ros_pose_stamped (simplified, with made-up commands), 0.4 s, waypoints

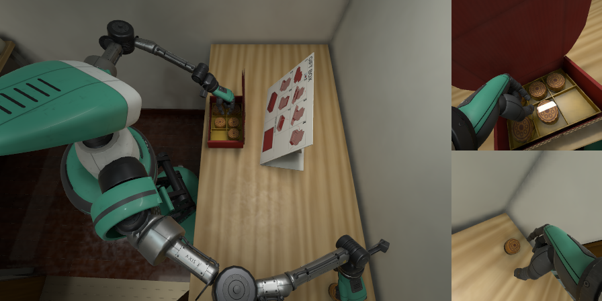R 481 -664 896, -3 1 -100, -19 -98 0, 48, tips 15 4 125, 15 90 126, 6 43 74, -10 40 66, -21 39 59. L 481 121 845, -16 -21 -96, -87 49 4, 3, tips 15 -33 124, 16 -60 125, 6 -43 74, -9 -40 66, -22 -39 59. Base. Camera 220 -411 1758, 17 36 -92, 88 -48 -3
right_pose: {position: {x: 0.4812, y: -0.6644, z: 0.8962}, orientation: {x: -0.995, y: 0.095, z: 0.016, w: 0.003}}
right_gripper: {position: 0.0480}
right_thumb: {thumb_x: 0.0150, thumb_y: 0.0036, thumb_z: 0.1247}
right_index: {index_x: 0.0149, index_y: 0.0900, index_z: 0.1256}
right_middle: {middle_x: 0.0065, middle_y: 0.0432, middle_z: 0.0742}
right_ring: {ring_x: -0.0101, ring_y: 0.0403, ring_z: 0.0661}
right_little: {little_x: -0.0212, little_y: 0.0392, little_z: 0.0594}
left_pose: {position: {x: 0.4805, y: 0.1206, z: 0.8455}, orientation: {x: 0.501, y: -0.855, z: 0.052, w: 0.124}}
left_gripper: {position: 0.0029}
left_thumb: {thumb_x: 0.0153, thumb_y: -0.0334, thumb_z: 0.1242}
left_index: {index_x: 0.0158, index_y: -0.0595, index_z: 0.1254}
left_middle: {middle_x: 0.0063, middle_y: -0.0431, middle_z: 0.0744}
left_ring: {ring_x: -0.0095, ring_y: -0.0402, ring_z: 0.0655}
left_little: {little_x: -0.0216, little_y: -0.0387, little_z: 0.0593}
base: {forward: 0.0000, left: 0.0000, turn_left: 0.000}

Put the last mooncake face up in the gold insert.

right_pose: {position: {x: 0.4660, y: -0.7065, z: 0.8743}, orientation: {x: -0.990, y: 0.141, z: 0.016, w: -0.001}}
right_gripper: {position: 0.0474}
right_thumb: {thumb_x: 0.0149, thumb_y: 0.0037, thumb_z: 0.1248}
right_index: {index_x: 0.0150, index_y: 0.0900, index_z: 0.1256}
right_middle: {middle_x: 0.0065, middle_y: 0.0432, middle_z: 0.0743}
right_ring: {ring_x: -0.0100, ring_y: 0.0408, ring_z: 0.0655}
right_little: {little_x: -0.0208, little_y: 0.0394, little_z: 0.0594}
left_pose: {position: {x: 0.4808, y: 0.1207, z: 0.8453}, orientation: {x: 0.501, y: -0.855, z: 0.052, w: 0.125}}
left_gripper: {position: 0.0030}
left_index: {index_x: 0.0156, index_y: -0.0598, index_z: 0.1251}
left_middle: {middle_x: 0.0062, middle_y: -0.0434, middle_z: 0.0744}
left_ring: {ring_x: -0.0095, ring_y: -0.0403, ring_z: 0.0655}
left_little: {little_x: -0.0213, little_y: -0.0392, little_z: 0.0598}
base: {forward: 0.0000, left: 0.0001, turn_left: 0.000}
